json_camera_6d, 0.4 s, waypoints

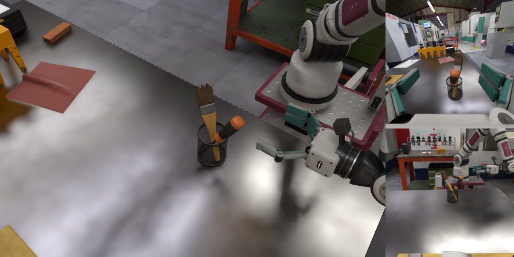R 168 -5 716, -80 -43 43, 60 -51 61, 120. Camera 764, 0 -66 -75
{"arm": {"position": [0.168, -0.005, 0.716], "rotation": [0.039, -0.744, -0.667, 0.605, -0.514, 0.608], "gripper": 0.120}}

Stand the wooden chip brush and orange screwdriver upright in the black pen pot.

{"done": true}
